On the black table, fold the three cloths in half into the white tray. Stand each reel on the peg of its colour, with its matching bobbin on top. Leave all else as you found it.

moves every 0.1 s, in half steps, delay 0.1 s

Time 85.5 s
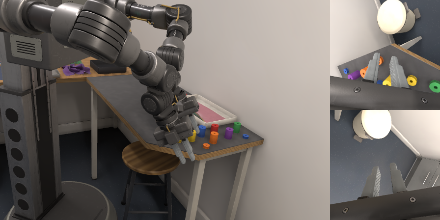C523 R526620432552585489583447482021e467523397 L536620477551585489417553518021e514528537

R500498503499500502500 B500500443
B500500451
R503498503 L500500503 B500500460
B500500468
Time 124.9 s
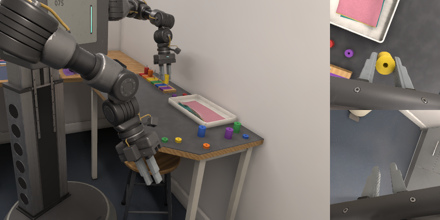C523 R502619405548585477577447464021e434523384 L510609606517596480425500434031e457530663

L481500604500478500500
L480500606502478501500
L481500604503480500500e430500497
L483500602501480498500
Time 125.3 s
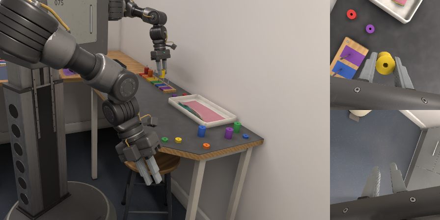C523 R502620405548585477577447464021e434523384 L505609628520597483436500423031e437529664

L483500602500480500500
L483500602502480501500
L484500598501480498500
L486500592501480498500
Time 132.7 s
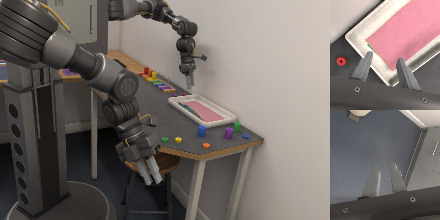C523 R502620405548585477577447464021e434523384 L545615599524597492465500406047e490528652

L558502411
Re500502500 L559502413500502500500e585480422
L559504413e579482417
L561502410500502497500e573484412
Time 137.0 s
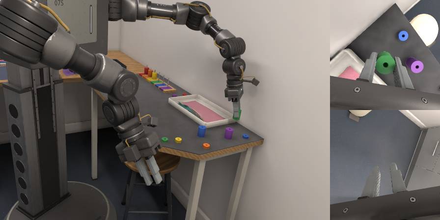C523 R502620405548585477577447464021e434523384 L590619536524596490460500408031e537525583

L442464579
L440476582500498503500
L441486581500498503500e464488590
L442490579
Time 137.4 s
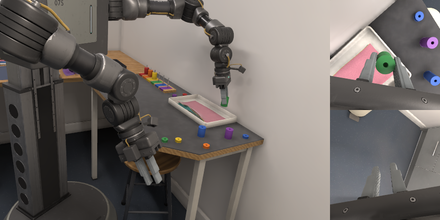C523 R502620405548585477577447464021e434523384 L577612553524596490462500408031e531520604

L440490582500498500500
L440490585
L440494588500498500500
L440494588502498501500
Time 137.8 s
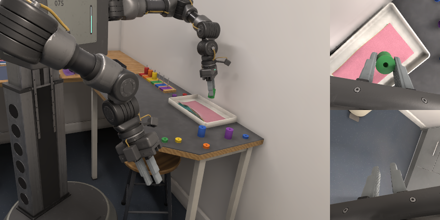C523 R502620405548585477577447464021e434523384 L564610571525596490463500407031e520520624

L440496588502496501500
L440498585
L441498587500498500500
L443498588500498500500
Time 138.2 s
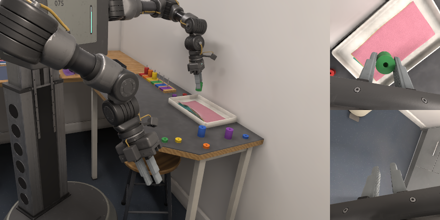C523 R502620405548585477577447464021e434523384 L551610589525596491465500406031e504524642

L442498589e399534562
L443500588500498500500
L446502588499496502500
L446502590e401502538
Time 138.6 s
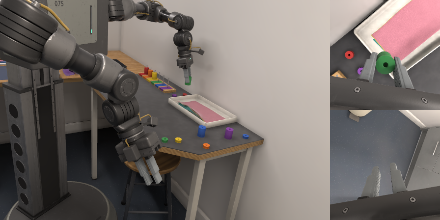C523 R502620405548585477577447464021e434523384 L539609608525596491466500406031e482531656

L446500593502498501500
L449498593503498500500
L449500593e409486519
L449500593500496500500e413476514
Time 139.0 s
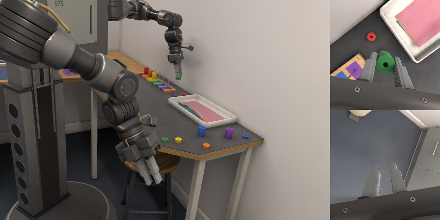C523 R502620405548585477577447464021e434523384 L527609628525596492467500405031e461532662

L451500594e418488508
L452500593e427496504
L454502587500498500500e435498501
L457500584
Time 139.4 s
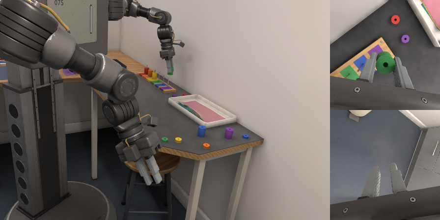C523 R502620405548585477577447464021e434523384 L516610648525596492469500405031e443529664

L462498577501498498500
L463500573
L466502566502498501500
L470502558
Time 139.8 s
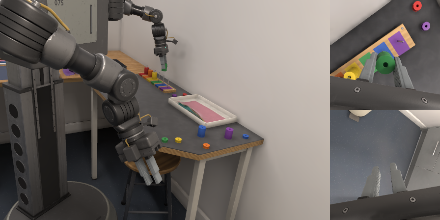C523 R502620405548585477577447464021e434523384 L508609664526596492470500405031e432527664

L477502546500498500500
L482502537
L488502524
L491502514
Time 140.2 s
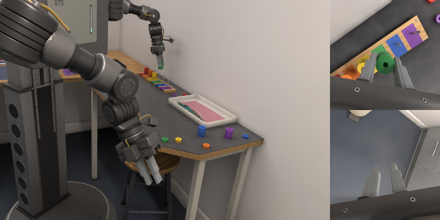C523 R502620405548585477577447464021e434523384 L503610674525596492471500404031e429526663

L496500505
L499500502
hold
hold
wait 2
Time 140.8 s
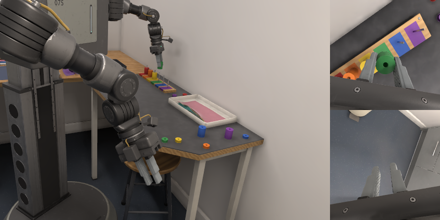C523 R502620405548585477577447464021e434523384 L502610675525596492471500404031e429525663

hold
L501498498
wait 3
L499508502
L497514500
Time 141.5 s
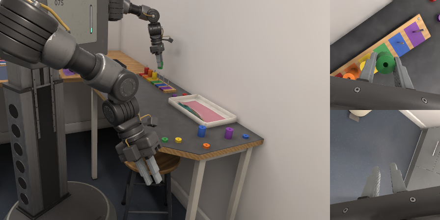C523 R502620405548585477577447464021e434523384 L503610675525596492471500404031e429525663

L499520502
L499522502e498522499
L499522502e503520500
L500518500
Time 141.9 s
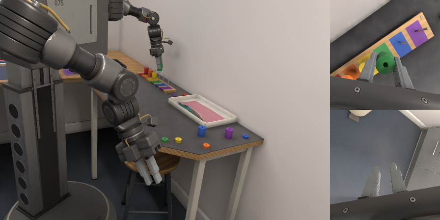C523 R502620405548585477577447464021e434523384 L502614675525596492471500404031e429528663

L500516500
L498520499
L500522500
L500528500
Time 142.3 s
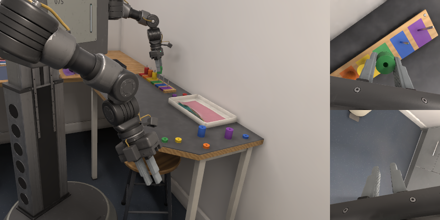C523 R502620405548585477577447464021e434523384 L502618675525596492471500404031e430531663

L500534500
L500536500
L500536500
L498534499
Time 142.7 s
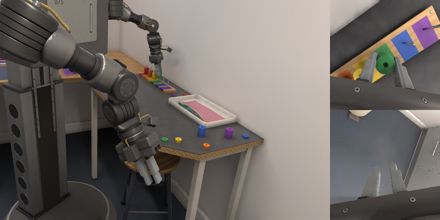C523 R502620405548585477577447464021e434523384 L502625675525596492471500404031e431535663

L500524500
L500516500
hold
hold
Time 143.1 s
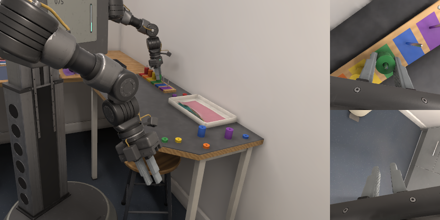C523 R502620405548585477577447464021e434523384 L502631675525596492471500404031e432538663

hold
L498500499500498500510
L500500500500498500509
L500500500500500500500
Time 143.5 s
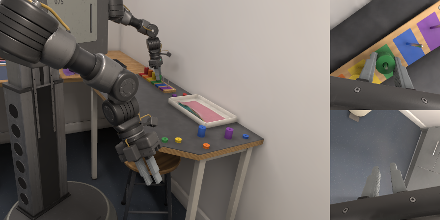C523 R502620405548585477577447464021e434523384 L502631675525596493472500404033e432538663

hold
L500496500
L500488500
L498478499
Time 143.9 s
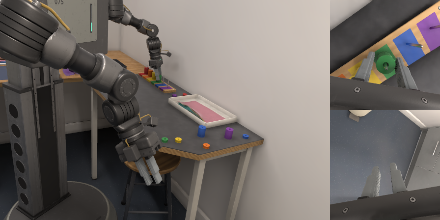C523 R502620405548585477577447464021e434523384 L502631675525596493472500404040e432538663

L498466499
L500456500
L500452500
L500456500
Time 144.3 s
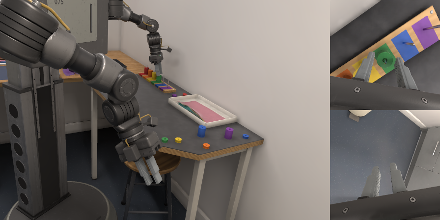C523 R502620405548585477577447464021e434523384 L502623675525596493472500404040e431534663

L500466500
L500480500
L500492500
L500498500
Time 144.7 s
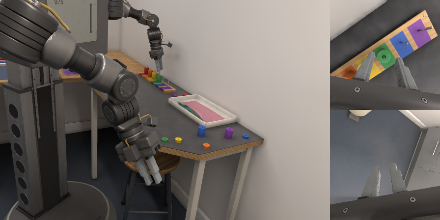C523 R502620405548585477577447464021e434523384 L502617675525596493472500404040e430529663

hold
hold
L501498486500502500500
L506496468500504500504
L511492439500506500500
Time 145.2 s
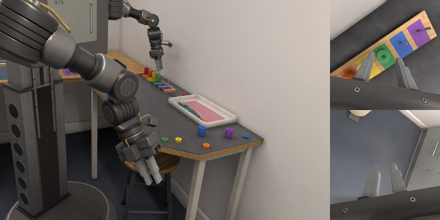C523 R502620405548585477577447464021e434523384 L502617674525596492471500404040e430529663

L516490417500510500507
L519488404500512500500e510510500
L520490397500512500500
L523492397500512500500
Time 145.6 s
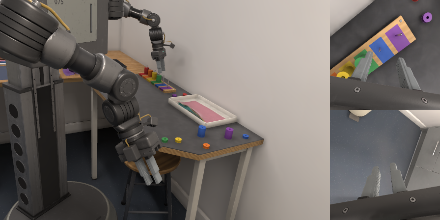C523 R502620405548585477577447464021e434523384 L506615658525596491465500406047e431530663

L523496397500514500500
L523498397499514502500
L522500399499512502500e561508501
L524502398498512499500e573508496
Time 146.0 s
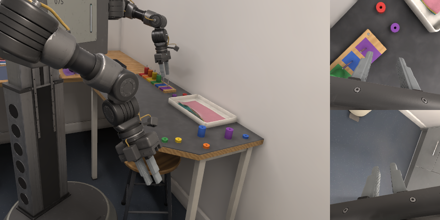C523 R502620405548585477577447464021e434523384 L511614636524597489456501410047e440530664

L526502397498512499500e583504494
L524502398499514502500e594500490
L524502398499514502500e606498479
L527502398500512500500
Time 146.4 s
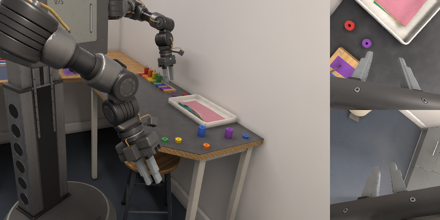C523 R502619405548585477577447464021e434523384 L516614614523597487448500414047e458531663

L527502398500512500500
L526502400500514500500
L527502398498514499500
L529502399500512500500
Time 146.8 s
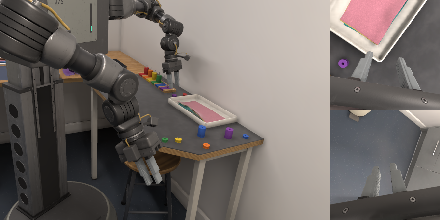C523 R502620405548585477577447464021e434523384 L523615592521597485440501420047e484528655

L530504401499512502500
L532504402499512502500
L532504402498514499500
L532504402500514500500e585486404
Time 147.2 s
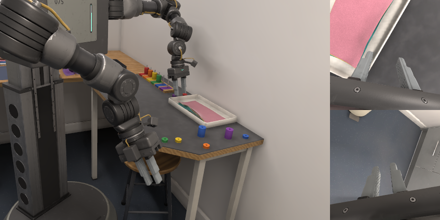C523 R502620405548585477577447464021e434523384 L530616571519597483433500425047e508525638

L535504402500512500500e576484399
L536504400498512499500
L535506402500514500500
L535508404500514500500
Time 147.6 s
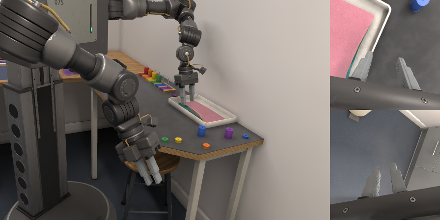C523 R502620405548585477577447464021e434523384 L537617549518597481426500432047e525522617

L534512406500512500500
L536514403498512499500
L537516406498512499500e524506408
L532522420500510500500
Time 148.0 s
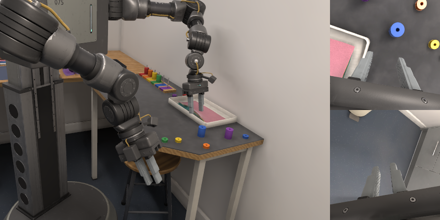C523 R502620405548585477577447464021e434523384 L545620528516597480420500440047e534524597

L524530439500508500500
L512538466
L505540491498502499500
L500542503
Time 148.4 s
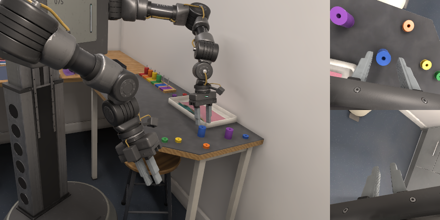C523 R502620405548585477577447464021e434523384 L551626515514597479417500444047e537527582

L499540504
L500530500
L500518500
L498508499
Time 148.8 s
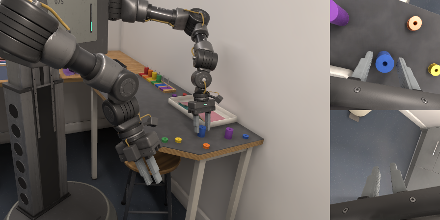C523 R502620405548585477577447464021e434523384 L551634515514597478417500445047e537533581

L499502502
hold
L500500500500500500478
L500500500
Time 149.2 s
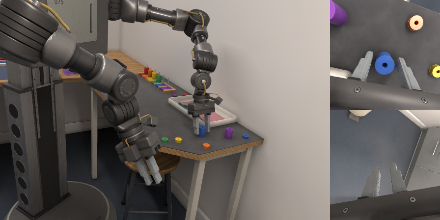C523 R502620405548585477577447464021e434523384 L551635515515597478417500445047e537534581

hold
hold
hold
hold
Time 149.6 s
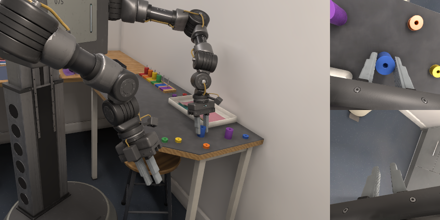C523 R502620405548585477577447464021e434523384 L551636515514597478417500445031e537534581

hold
L500500500500500500490
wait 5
L500490500e501488498
L500478500e502482501
L498460499e502472507
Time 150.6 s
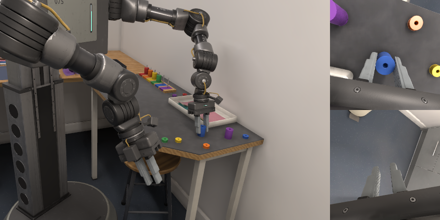C523 R502620405548585477577447464021e434523384 L551634515515596478417500445031e537533581

L499446502e501466511
L495436512500498500500e499458520
L488436527500496500500
L479444553502492501500
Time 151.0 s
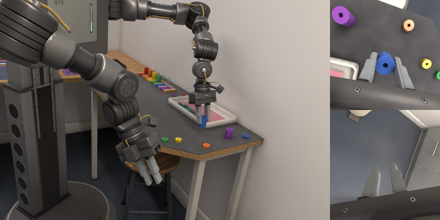C523 R502620405548585477577447464021e434523384 L550623517515596478417500444031e537526584

L473450574502490501500
L467464587500488500500
L466476591500488500500
L469486591500488500500
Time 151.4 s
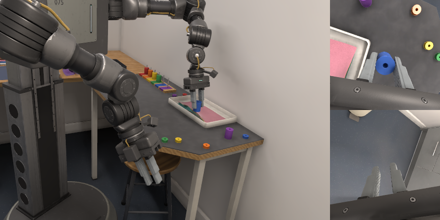C523 R502620405548585477577447464021e434523384 L544613532517596479422500438031e533520600

L468488593502486501500e460496586
L466490594502486501500e453496588
L467492597500486500500
L467494597500486500500
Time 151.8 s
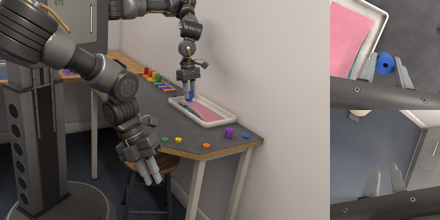C523 R503619405548585477577447464021e434523384 L537610552518596481428500430031e524519619

L467496600500486500500
L469494597500488500500
L471496598502486501500
L471498598502486501500
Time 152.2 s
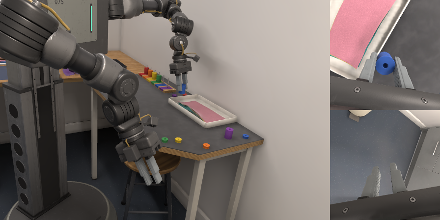C523 R502620405548585477577447464021e434523384 L530609574520596483436500423031e507523640

L471500598500486500500
L474500600500486500500e381534565
L474500600500486500500e383530551
L475500599501486498500e389514540
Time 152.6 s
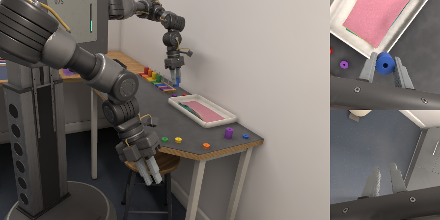C523 R502620405548585477577447464021e434523384 L523609595522596485444499417031e482529656

L476502602503486500500e394496534
L478500601502486501500e404486525
L481498601500486500500
L481500601501488498500
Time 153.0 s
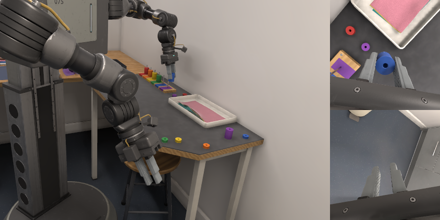C523 R502620405548585477577447464021e434523384 L518609617523597488453500412031e459530663

L481500601501488498500
L482500597500488500500e436504502
L483500593500486500500
L484500585500488500500
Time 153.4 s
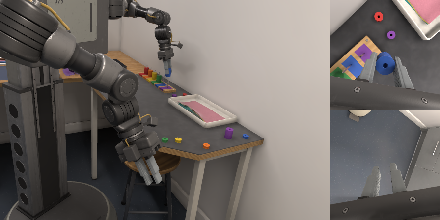C523 R502619405548585477577447464021e434523384 L514609638524596489461500408031e442529664

L483500580502490501500
L485502571503490500500
L489502564501490498500
L492502550500492500500
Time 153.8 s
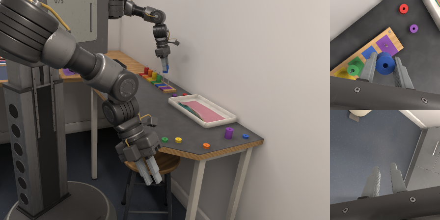C523 R502620405548585477577447464021e434523384 L511610654525596492468500405031e435528664

L495502540
L497502526500498500500e497504500
L497502516501498498500e493508499
hold
